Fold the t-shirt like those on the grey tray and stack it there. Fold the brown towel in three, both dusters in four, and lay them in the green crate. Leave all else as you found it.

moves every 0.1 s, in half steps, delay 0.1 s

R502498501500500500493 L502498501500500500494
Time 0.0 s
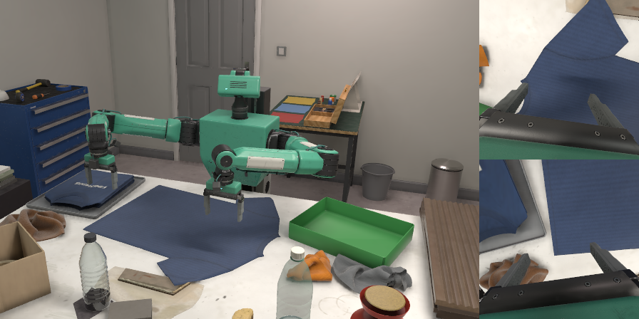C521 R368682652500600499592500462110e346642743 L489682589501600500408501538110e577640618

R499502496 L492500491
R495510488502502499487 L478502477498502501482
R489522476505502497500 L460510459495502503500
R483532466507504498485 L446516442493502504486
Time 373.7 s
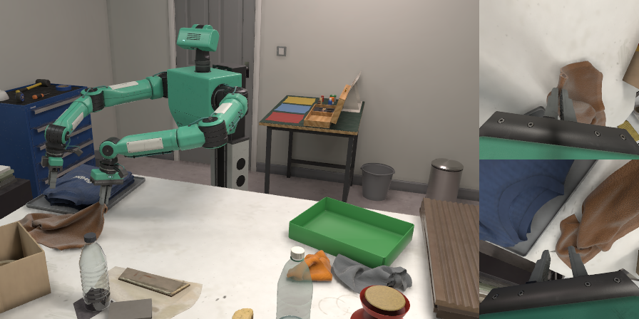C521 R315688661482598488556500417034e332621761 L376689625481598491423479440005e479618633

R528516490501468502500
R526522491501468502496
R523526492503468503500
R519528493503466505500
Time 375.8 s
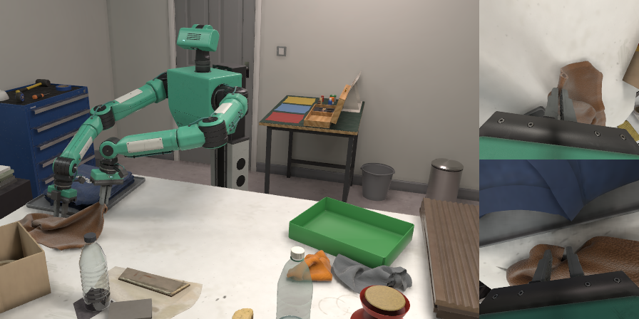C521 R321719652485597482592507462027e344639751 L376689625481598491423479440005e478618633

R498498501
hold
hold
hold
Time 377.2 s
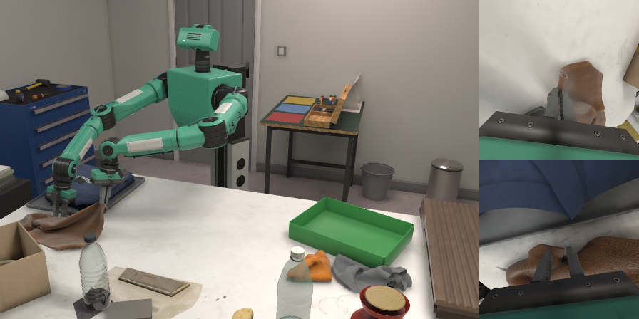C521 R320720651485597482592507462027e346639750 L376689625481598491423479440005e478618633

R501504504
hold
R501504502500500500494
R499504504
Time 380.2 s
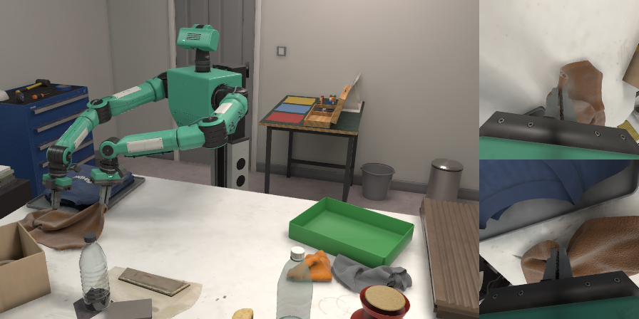C521 R318704653489598483590502456003e339630753 L376689625481598491423479440005e479618633

R492454506500510492500
R496466507500508494500
R498480506
hold
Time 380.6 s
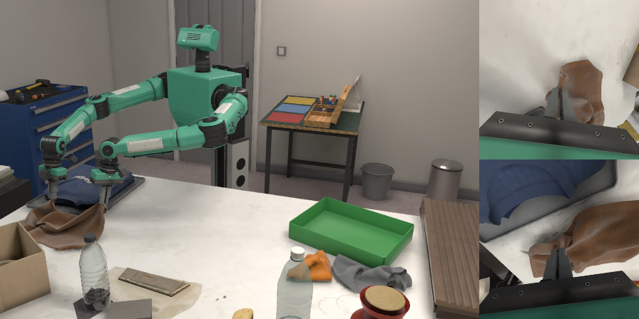C521 R316696653493598484586497450003e338627754 L376689625481598491423479440005e479618633

hold
hold
hold
hold
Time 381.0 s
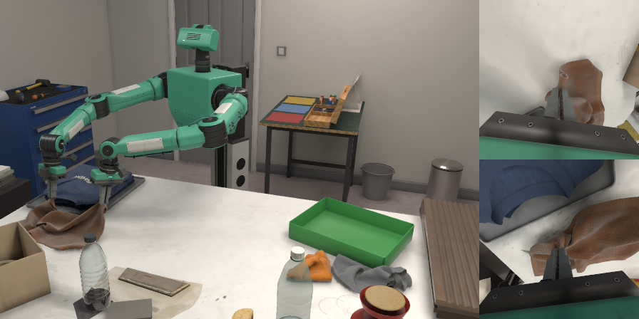C521 R316696653493598484586497450003e338627754 L376689625481598491423479440005e479618633

hold
hold
hold
hold
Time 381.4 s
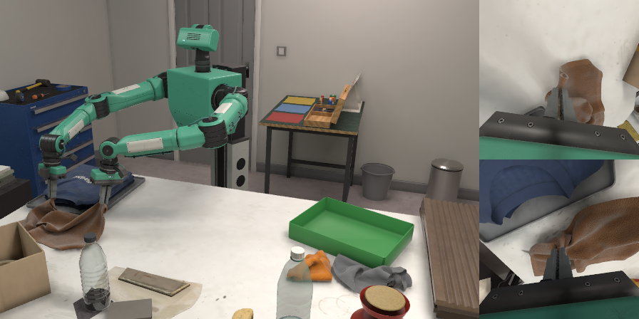C521 R316696653493598484586498450003e338627754 L376689625481598491423479440005e479618633

hold
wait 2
R501490504500502500500 L504490501
R503480505500506500500 L508480500500498500500
R503468505499508498500 L515468498
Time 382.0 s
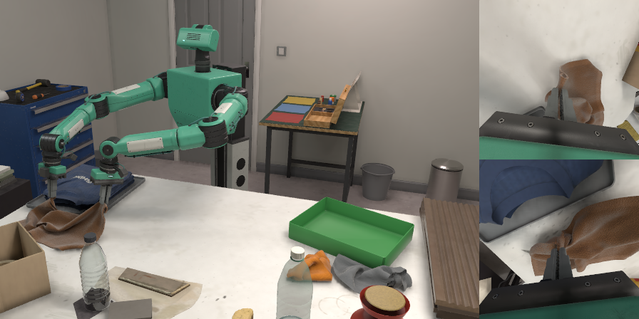C521 R316694654493598484585498448003e338626754 L377687625481598491423479439005e479618633

R503460503499508498500 L520460498499498498500
R503450503499510498500 L524452497499496498500
R503444503499514498500 L528448496499494498500
R505440504499516498500 L531442495
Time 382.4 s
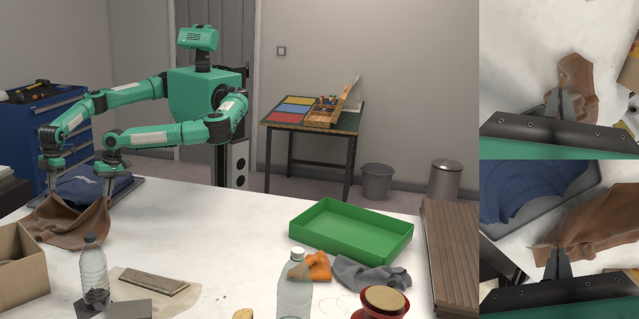C521 R317684654494598484581495441003e336621755 L382678623483598489425480437005e484613632

R508438502499514498500 L533442495499496498500
R508438502499514498500 L537440494499494498500
R510438503499516498500 L537442496
R511440503499516498500 L537444494500496500500
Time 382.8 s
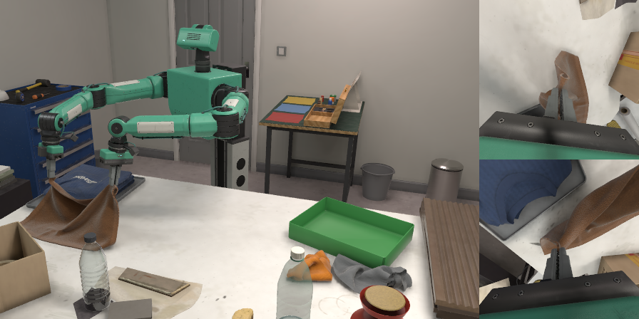C521 R318671653494598483573493432003e335614756 L389665621484598488427480435005e492608631

R512440502501516498500 L539446495499494498500e529476500
R512442502501516498500 L541446496499494498500e527470502
R511444503499514498500 L541448496499494498500e527478502
R513444504499514498500 L543448496501494498500
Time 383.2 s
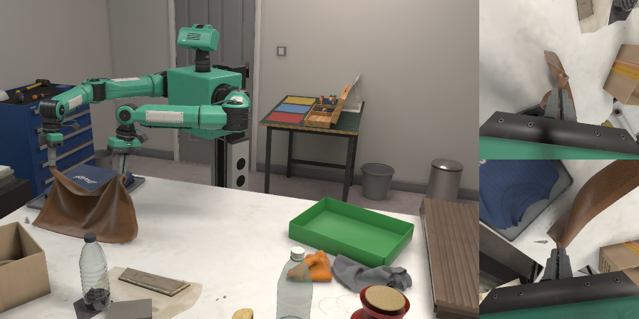C521 R321657653493598484564492424003e336607756 L400653619486598487430481431005e500602631

R516444503499516498500 L544450499501494498500
R522446502498516499500 L545452497499494498500
R526446504500516500500 L547452497501494498500
R528448504501514498500 L549450498500494500500
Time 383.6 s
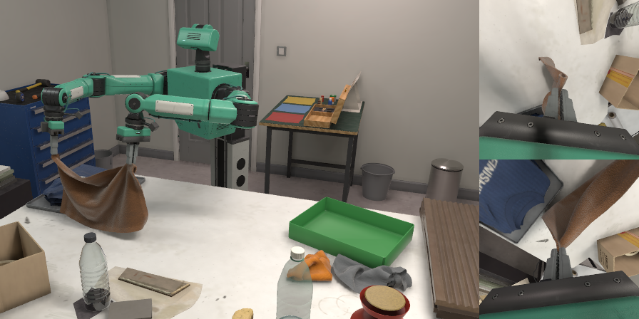C521 R325646653492598484555491417003e337601755 L408643618487598486432482429005e508599632

R532448503499514498500 L551452498500494500500
R534448504498516499500 L551454498501494498500
R538448505498516499500 L552456499501494498500
R540452506499514498500 L552458501499494498500
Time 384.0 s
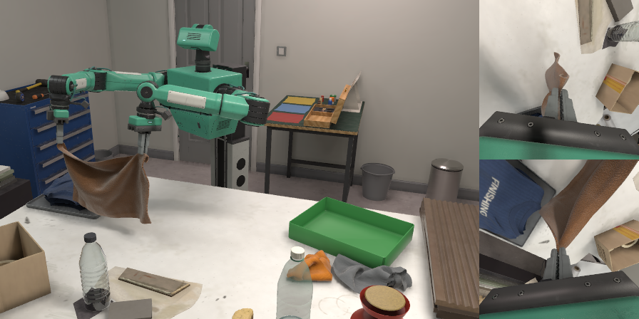C521 R333635653491598484545490412003e338595755 L420634617488598486436482426005e517597634

R541454504501514498500 L552460501499494498500
R539460503501514498500 L548462500501494498500
R538462505500512500500 L546466499
R532468505500510500500 L539472501500496500500
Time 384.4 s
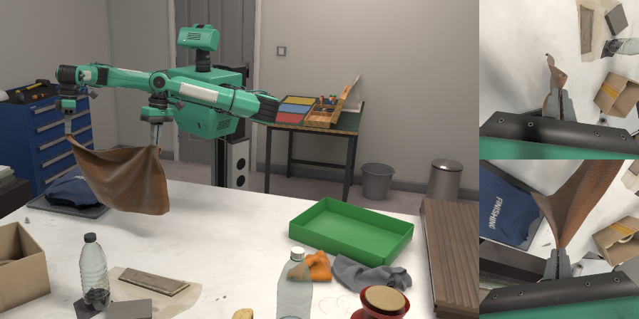C521 R342627653491598485536490407003e341589754 L431626616490598486438483423005e525596636

R528472504499510498500 L535476502e520492508
R522478504499508498500 L524482503501496498500
R513486504 L518486503
R507492504500502500500
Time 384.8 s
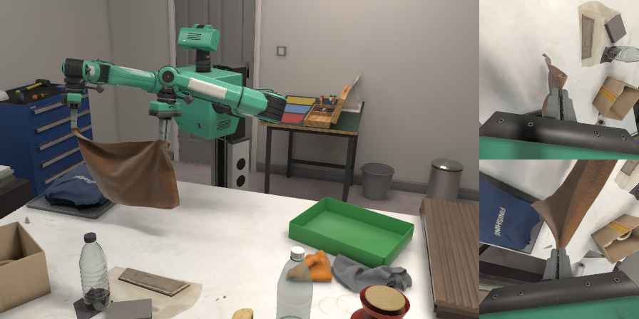C521 R347622653491598485531489406003e342587753 L437622616491599486441483421005e530595637

hold
hold
hold
L501496504
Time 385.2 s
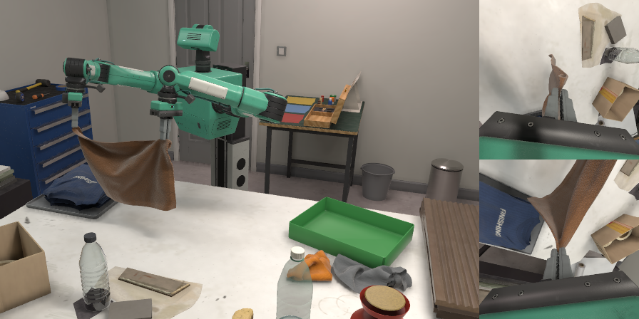C521 R347622653491599485531489405003e342587753 L437622616491599486440483421005e530595637

hold
R499498504 L500496506
L500496506
hold
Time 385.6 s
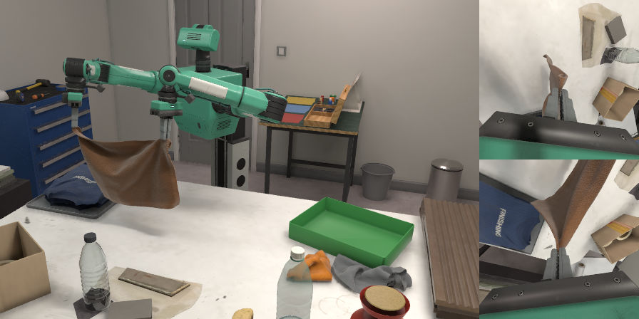C521 R347622653491599485531489405003e342587753 L437622616491599486441483421005e530595637

hold
hold
hold
hold
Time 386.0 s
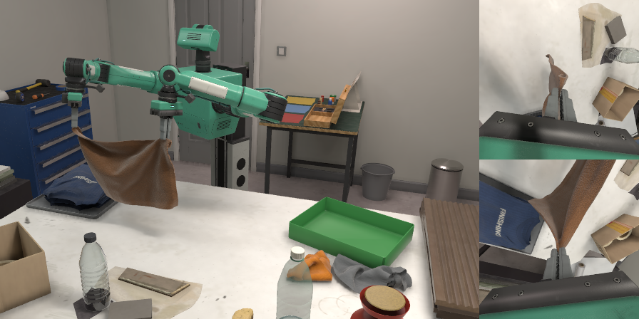C521 R347622653491599485531489405003e342587753 L437622617491599486440483421005e530595637

hold
hold
hold
hold
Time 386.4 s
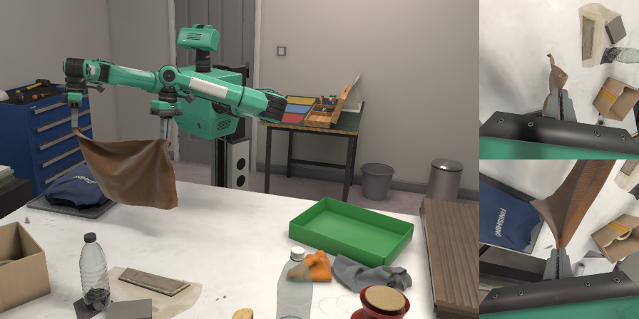C521 R347622653491599485531489405003e342587753 L437622617491599486440483421005e530595637

hold
hold
hold
hold
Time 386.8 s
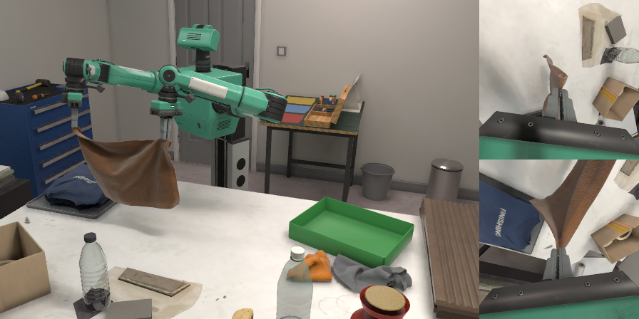C521 R347622653491599485531489405003e342587753 L437622617491599486440483421005e530595637

hold
hold
hold
hold
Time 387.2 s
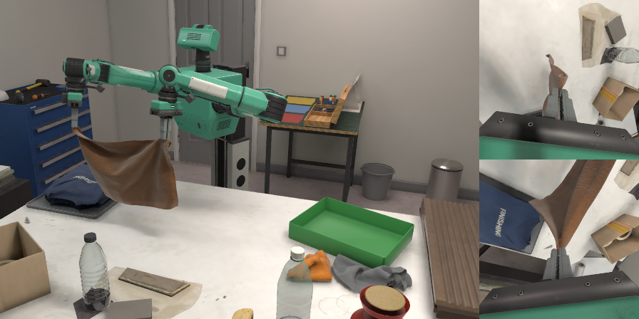C521 R347622653491599485531489405003e342587753 L437622617491599486440483421005e530595637

hold
hold
hold
hold
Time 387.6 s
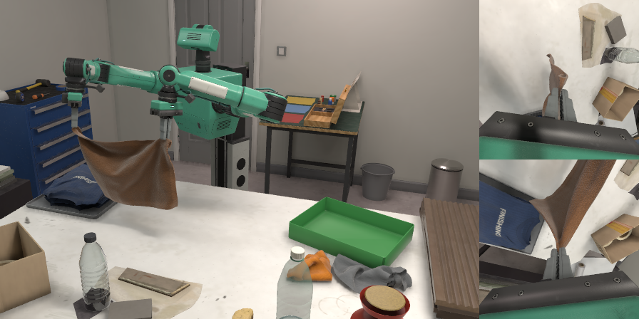C521 R347622653491599485531489405003e342587753 L437622617491599486440483421005e530595637

hold
hold
hold
hold
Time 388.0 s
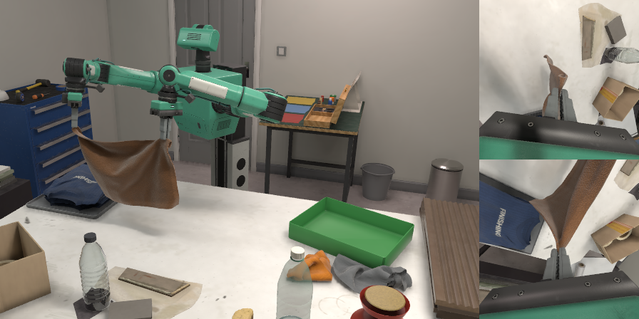C521 R347622653491599485531489405003e342587753 L437622617491599486440483421005e530595637

hold
hold
hold
hold
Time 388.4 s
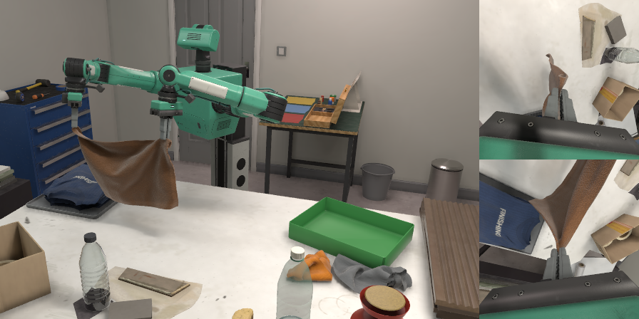C521 R347622653491599485531489405003e342587753 L437622617491599486440483421005e530595637

hold
hold
R502498513500498500500 L498498499498502499500
R503498524500496500500 L495498496498506499500
R506500535501494498500 L492500493501510498500
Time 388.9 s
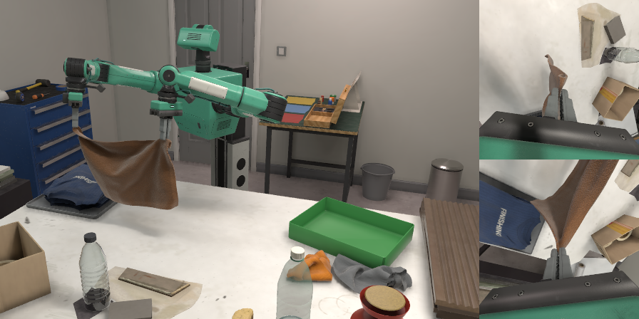C521 R347622655491598485532489406003e341587755 L436622616491598485439483423005e529595637

R510502545501492498500 L491502489501512496500
R514504552502488499500 L488504486501516496500
R518504560503486497500 L482504482501518496500
R521504563503486497500 L479504481502520494500
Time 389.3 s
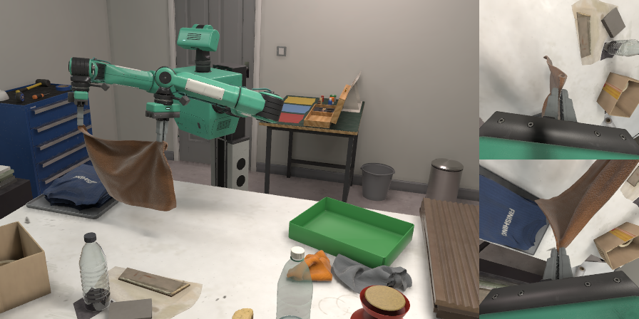C521 R350623666493599486540489409003e333588764 L433623612492599488430486430005e526595636

R524506566503486497500 L476504482502520494500
R526506566505486497500 L472504483501520496500
R530506566505484497500 L470506483501520496500
R533504564503484497500 L469506484502520494500
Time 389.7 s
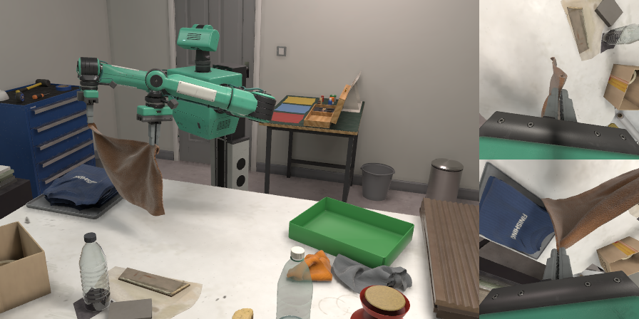C521 R356625680496599487550491414003e327589773 L427625607494599491419490442005e518595634

R534504560503484497500 L467504486502520494500
R537504559503484497500 L462504489501522496500
R539506558503484497500 L461504490501522496500
R542504556503484497500 L459504492502520494500
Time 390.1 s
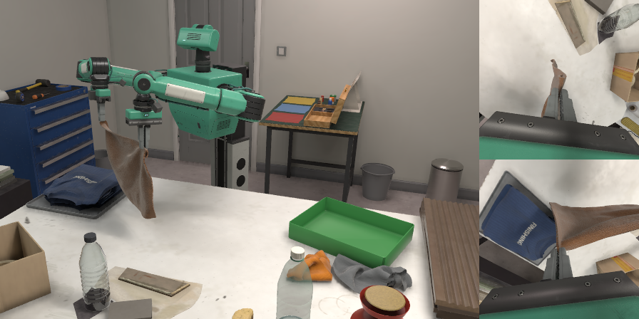C521 R364626692500599489560491420003e323591780 L419627604497600493410494456005e508594633

R544504555505484497500e493498517 L456504493500520494500
R543506551505486497500 L455506497499522496500
R546504547503486497500 L454506499501522496500
R549504546503484497500 L452504500501520496500
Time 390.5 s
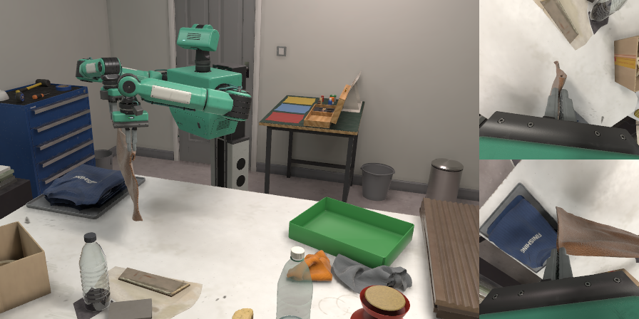C521 R374628703503600491568492427003e321591784 L409628602500600495404499471005e496593633

R549506544503484497500 L451504504501520496500
R548506542503484497500 L450504508502520494500
R551504538503484497500 L449504510502520494500e432492511
R552504534503484497500 L448506512499522496500
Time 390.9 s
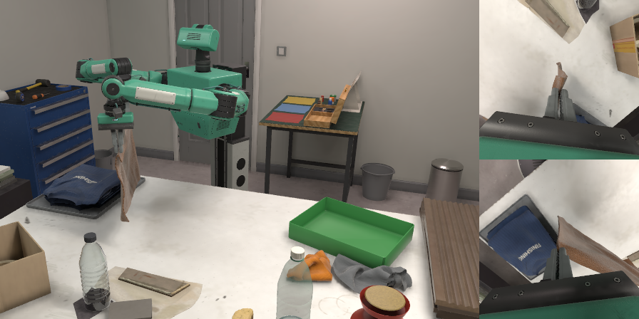C521 R385629711505600494576492436003e321592784 L398630603504600497401503486005e483592634

R551506532503484497500 L450504514499520496500
R548504527503486497500 L454504515501518496500
R543504523502488499500 L456504514501516496500
R538504520502490499500e510498482 L462504514501514496500
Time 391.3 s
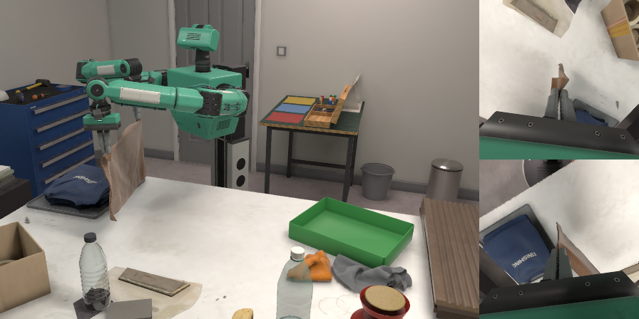C521 R395630716507600496583492444003e323592780 L387631606507600497400507501005e471592637

R533502516502490499500e509496484 L469502514499512498495
R526500512502492499500 L478500510498510499500
R520500510502494499500 L485498508500506500500
L494498505500502500500
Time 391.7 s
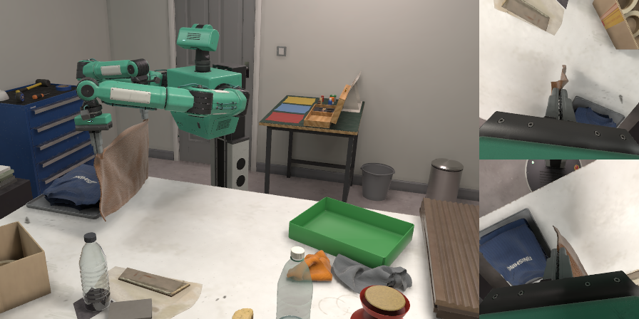C521 R401631719508600498586492449003e324591777 L381632608508600497401508509003e464592639

L499498502
hold
hold
hold
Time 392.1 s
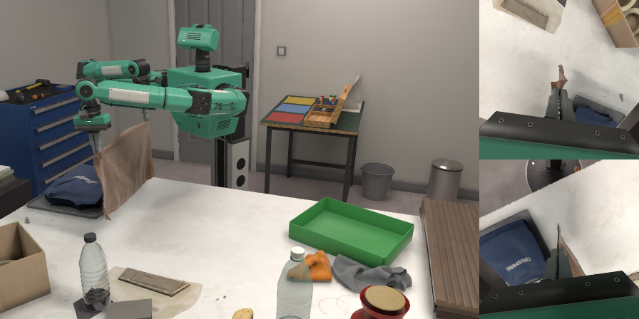C521 R401631719509600498586491449003e324591777 L381632608508600497401508509003e464592639

hold
hold
hold
hold
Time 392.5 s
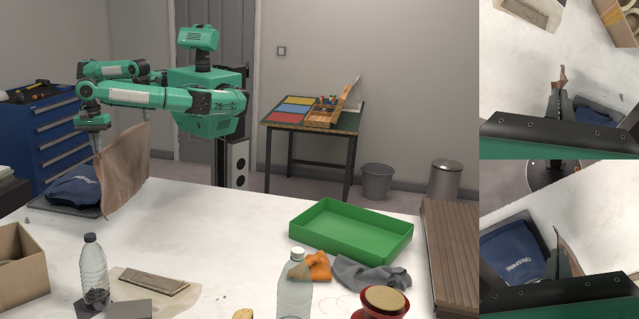C521 R401631719509600498586491449003e324591777 L381632608508600497401508509003e464592639

hold
hold
hold
hold
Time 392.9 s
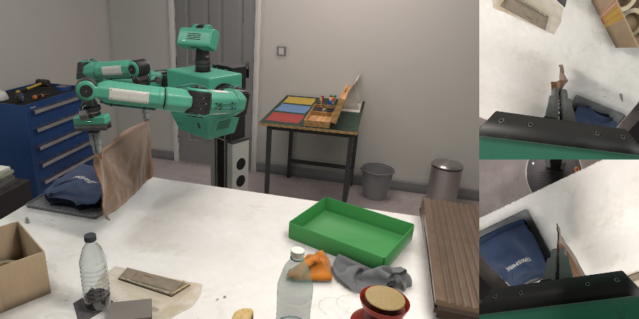C521 R401631719509600498586491449003e324591777 L381632608508600497401508509003e464592639

hold
hold
hold
hold
